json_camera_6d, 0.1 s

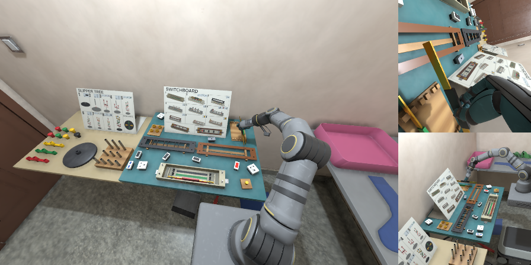R 264 -24 823, 6 27 96, -99 -6 8, 1, tips 13 31 105, 18 45 106, 3 46 105. Base. Head 8 48. Camera 688, 0 -67 -74
{"arm": {"position": [0.264, -0.024, 0.823], "rotation": [-0.079, 0.961, -0.264, -0.995, -0.060, 0.080], "gripper": 0.001, "thumb": [0.013, 0.031, 0.105], "index": [0.018, 0.045, 0.106], "middle": [0.003, 0.046, 0.105]}, "base": [0.000, 0.000, 0.000], "head": [0.141, 0.837]}

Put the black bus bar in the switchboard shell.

{"arm": {"position": [0.283, 0.016, 0.759], "rotation": [-0.066, 0.960, -0.270, -0.995, -0.042, 0.093], "gripper": 0.000, "thumb": [0.014, 0.044, 0.100], "index": [0.017, 0.035, 0.102], "middle": [0.004, 0.042, 0.103]}, "base": [0.000, 0.000, 0.000], "head": [0.141, 0.837]}
